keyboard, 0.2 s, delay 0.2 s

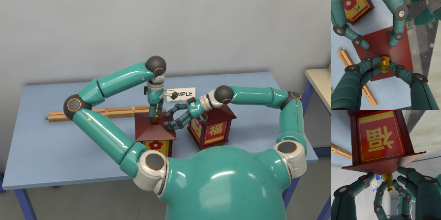R 47 1041 1065, -87 49 -10, 4 -13 -99, 50, tips 0 -34 145, 12 33 146, -12 33 147. L -8 1011 1056, 0 100 1, -25 0 -97, 16, tips 0 16 145, 12 -18 147, -12 -16 146. Base. Camera 1241, 2 68 73, 100 -3 0

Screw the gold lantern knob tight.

R> z2 L> a1 e10 x15
